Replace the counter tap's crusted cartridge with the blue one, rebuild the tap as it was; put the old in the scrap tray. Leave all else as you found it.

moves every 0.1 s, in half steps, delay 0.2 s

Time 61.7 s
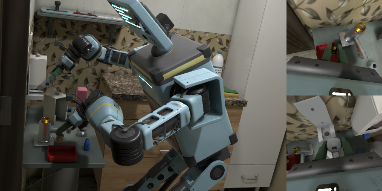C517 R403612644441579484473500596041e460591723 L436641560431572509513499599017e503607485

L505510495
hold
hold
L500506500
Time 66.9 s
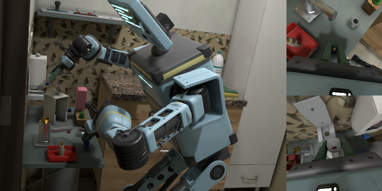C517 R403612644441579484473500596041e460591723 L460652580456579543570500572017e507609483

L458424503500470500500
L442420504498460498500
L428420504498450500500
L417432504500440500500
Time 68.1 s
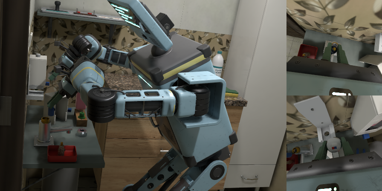C517 R403612644441579484473499596041e460591723 L418623582442579481468500595017e478591521

L490508500e497484509
L498504500500498500500e500492500
L500502500
hold
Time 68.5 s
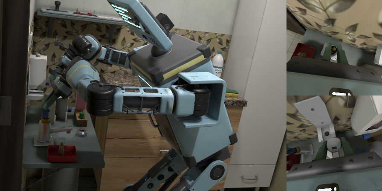C517 R403612644441579484473500596041e460591723 L414625582445579473457500590017e476588528

hold
L500502500
L500506500
L500514500
L500520500
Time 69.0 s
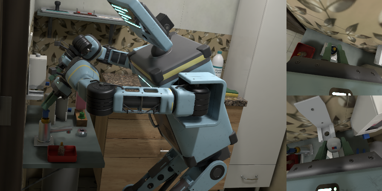C517 R403612644441579484473500596041e460591723 L414625582445579474457500590017e476588528

L500524500
L500528500
L500528500
L500526500
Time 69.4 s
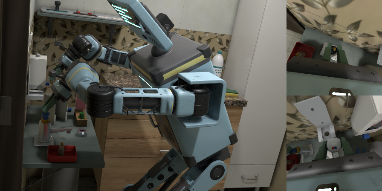C517 R403612644441579484473500596041e460591723 L414629583445579474457500590017e477590528

L500532500
L500534500
L500532500502500498500
L500526498
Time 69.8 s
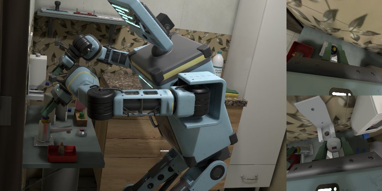C517 R404612644440579484473500596041e460591723 L414633583444579473457500590017e477593528

hold
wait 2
L500514500
L500504500501500496519
L500500500
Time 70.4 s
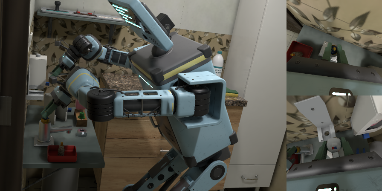C517 R404612644440579484473500596041e460591723 L414634583444578474457499590017e477594528

hold
hold
hold
L500492500
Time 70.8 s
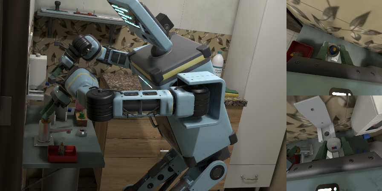C517 R403612644441579484473500596041e460591723 L414635583445579474457500590036e477593528

L500482500
L502468502500502500500
L505460505500504498500
L514462514503512493500
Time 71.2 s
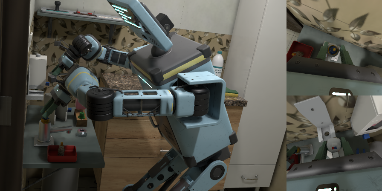C517 R403612644441579484473500596041e460591723 L414633583445579474457500590036e477592528

L529468528506522487500
L545488541506534477500
L560508555507544468528
L574532565506554463500
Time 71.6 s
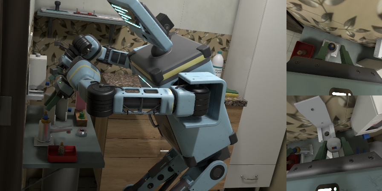C517 R403612644441579484473500596041e460591723 L417625586447583481465500594036e477588527

L583550569503560457500
L585564569499560456500
L580572566495556458500
L568576553492548467500
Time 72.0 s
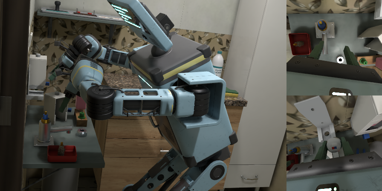C517 R403612644441579484473500596041e460591723 L432631599468595500503501600064e477592528

L555576539494540475500
L539568528495528481500
L525556518494518489500
L514540510497510494500
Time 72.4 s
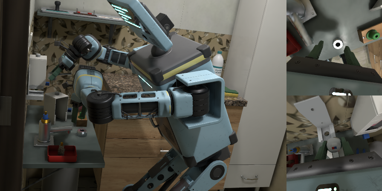C517 R403612644441579484473500596041e460591723 L447647611494600502539500592064e477600538

L504526501
L500512500
hold
hold
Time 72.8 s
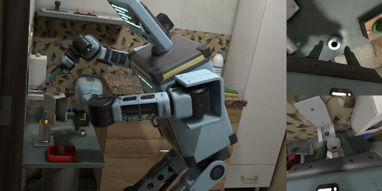C517 R403612644441579484473500596041e460591723 L451656613500600500548500588064e478604541

hold
L500506500
L500516500
L500526500
L500530500
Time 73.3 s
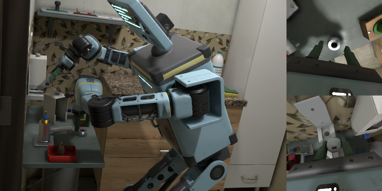C517 R403612644441579484473500596041e460591723 L451657613500600500547500588064e478605541

L500524500
L500516500
hold
hold
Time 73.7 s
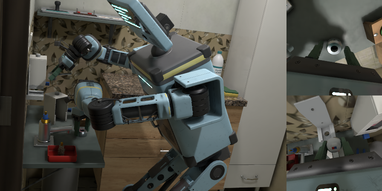C517 R403612644441579484473500596041e460591723 L451662613500600500547500588064e478607542

L500500500500500500460
L500500500500500500460
L500500500500500500460
L500500500500500500460
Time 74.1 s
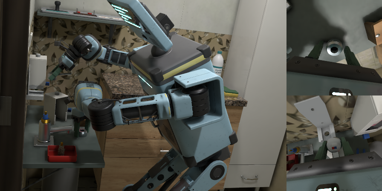C517 R403612644441579484473500596041e460591723 L451663613500600500547500588063e479608542

L500498500500500500490
L500490500500500500490
L500480498500500500490
L497462496
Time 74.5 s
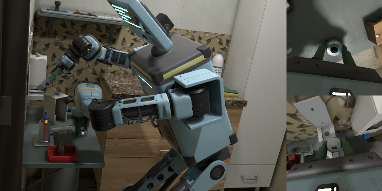C517 R403612644441579484473500596041e460591723 L451663613500600500547500588046e479608542

L493446493
L484428487500502500500
L476416480500504500500
L464408470498506500500
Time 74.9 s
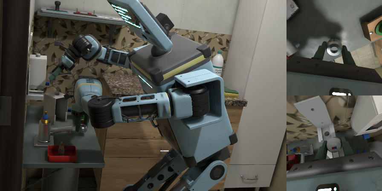C517 R403612644441579484473500596041e460591723 L450656613500600500547500588046e478604541

L455410461498508500500e491432483
L448418454500510500500e493426481
L439426450500510500500e499438480
L433446442500510500500
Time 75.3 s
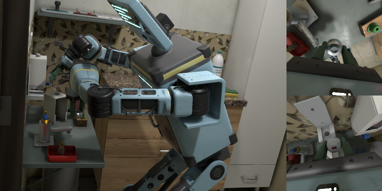C517 R403612644441579484473500596041e460591723 L443637607500600500551500586046e475592538

L429462439500512500500
L431482441500512500500
L438500448500510500500
L450510458500508502500
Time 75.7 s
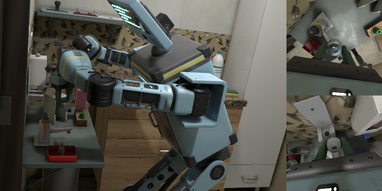C517 R403612644441579484473500596041e460591723 L429624594500600500558500581046e475582534

L462512468500506502500
L476510480
L488508490498502500500
hold
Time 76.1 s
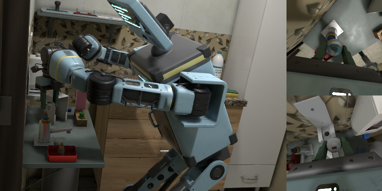C517 R403612644441579484473500596041e460591723 L418625585500600500563500578046e475581535

hold
hold
L500506502
L500512502
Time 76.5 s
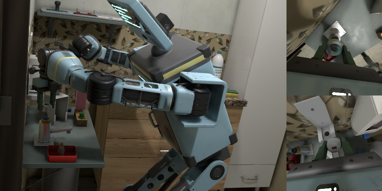C517 R403612644441579484473500596041e460591723 L416626584500600500564500577046e475581535

L500524502
L500532500
L500536500502500500500
L500534500
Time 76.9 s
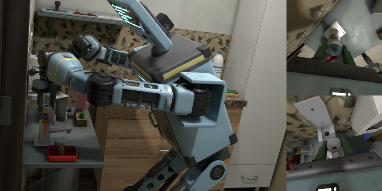C517 R403612644441579484473500596041e460591723 L416629584500600500564500577046e475583535

L500526500
L500520500
L500514500
L500508500500508500500
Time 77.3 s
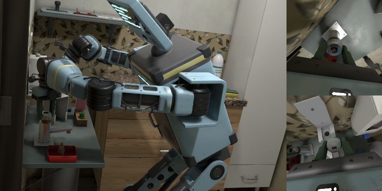C517 R403612644441579484473500596041e460591723 L416636584500600500564500577046e475587535

L500504500500544500500
L500502500500584500500
L500502500500604502500
L500502500500610502500
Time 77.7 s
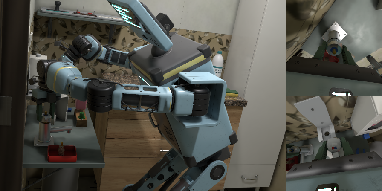C517 R403612644441579484473500596041e460591723 L416638584500600500574500568046e475587535

L500502500500610500500
L500502500500610500500
L500502500500610502500
L500502500500608502500
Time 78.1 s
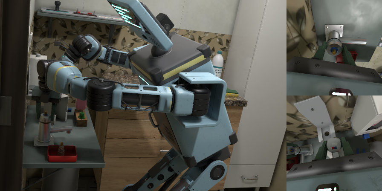C517 R403612644441579484473500596041e460591723 L416638584500600500600500495046e475587535

L500502500502608500500
L500502500502608500500
L500502500502608502500
L498502500502610502500
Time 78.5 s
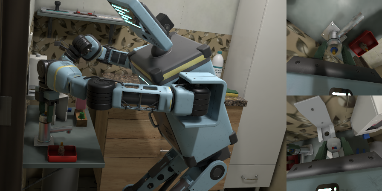C517 R403612644441579484473500596041e460591723 L416638584500600500565500424046e475586535

L498502500502608500500
L498502500502602500510
L498502500502564500509
L498502502502524500500
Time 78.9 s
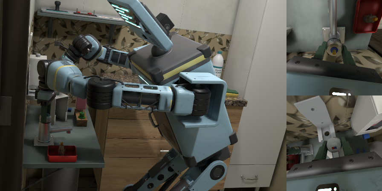C517 R403612644441579484473500596041e460591723 L416638584500600499490499401046e475585535

hold
L502500500500492500500
L502500500500454500500
L500500500500414500500
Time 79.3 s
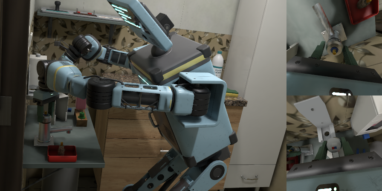C517 R403612644441579484473500596041e460591723 L416639584500600500462500407055e475585535

L500498500500394500500
L500498500500392500500
L500500500500392500500
L500500498500390500500
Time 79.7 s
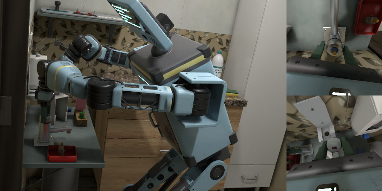C517 R403612644441579484473500596041e460591723 L416639584500600500514500401055e475586535

L500500498500390500500
L500500500500392500500
L500500502500390500500
L500500500500392500500
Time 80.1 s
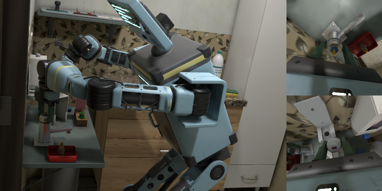C517 R403612644441579484473500596041e460591723 L416638584500600500581500442055e475586534

L500500500500392500500
L500500500500392500500
L500498502500392498500
L500498500500398498500
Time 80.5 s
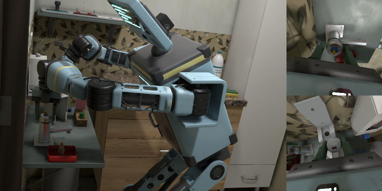C517 R403612644441579484473500596041e460591723 L416638584500600500598500519055e475586534

L500500500500436500500
hold
L500500500500496500500
L500500500500500500482
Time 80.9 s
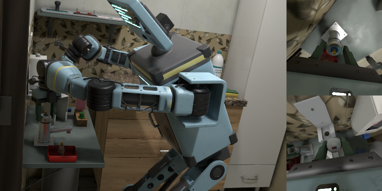C517 R403612644441579484473500596041e460591723 L416638584500600500565500576055e475587535

L500500500
hold
hold
L500500500500508500500
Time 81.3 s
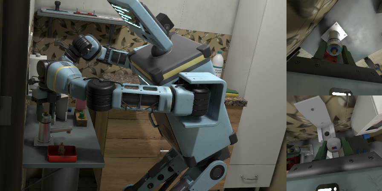C517 R403612644441579484473500596041e460591723 L416638584500600500564500577046e475587535

L500500500500544500500
L500500500500586500500
L500500500500606500500
L500500500500608500500
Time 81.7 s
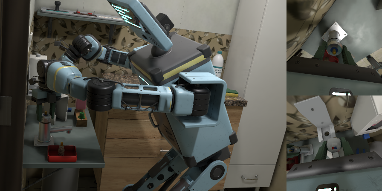C517 R403612644441579484473500596041e460591723 L416638584500600500573500568046e475587535

L500500500500608500500
L500500500500608500500
L500500500502608500500
L500500500502608500500
